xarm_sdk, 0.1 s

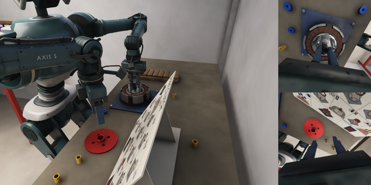R 343 -218 183, -1 -1 -100, 70 -72 0, 52. L 339 144 99, -1 0 -100, -100 0 1, 20. Base. Camera 607 -600 531, -27 81 -52, 95 30 -3
right.set_servo_cartesian([342.7, -218.4, 182.8, -180.0, 0.8, 44.3])
right.set_gripper_position(400)
left.set_servo_cartesian([339.2, 143.7, 99.2, 179.7, -0.1, -90.3])
left.set_gripper_position(151)
base.move(0.0, 0.0, 0.0)

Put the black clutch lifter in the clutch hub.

left.set_servo_cartesian([339.9, 144.1, 96.0, 179.7, -0.1, -90.3])
left.set_gripper_position(3)
